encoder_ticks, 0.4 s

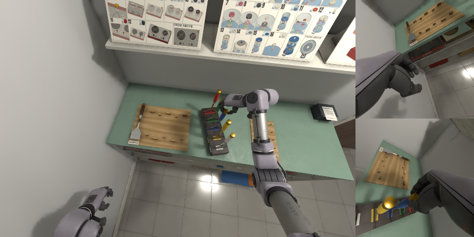R joints 24 20 91 47 -90 -45, 559 -315 324, 0 -1 -100, 63 78 -1, 16, tips 15 32 124, 22 62 125, 5 64 125, -11 40 63, -27 38 57. L joints -50 28 132 10 -55 20, 195 337 214, -21 -1 -98, -98 4 21, 26, tips 15 -26 124, 22 -68 126, 5 -68 126, -11 -40 66, -27 -38 59. Torso joints 761. Base. Camera 221 -7 992, 44 -5 -90, -11 -99 0
2326,2272,3080,2583,1024,1540,16,15,32,124,22,62,125,5,64,125,-11,40,63,-27,38,57,1481,2370,3550,2167,1418,2275,26,15,-26,124,22,-68,126,5,-68,126,-11,-40,66,-27,-38,59,761,0,0,2048

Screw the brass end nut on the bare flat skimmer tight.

2236,2126,3191,2106,1139,2081,1,17,46,120,22,58,123,5,56,122,-11,41,59,-27,38,55,1481,2370,3550,2167,1419,2275,27,15,-26,124,23,-68,126,5,-68,126,-12,-40,65,-27,-38,59,761,0,0,2048
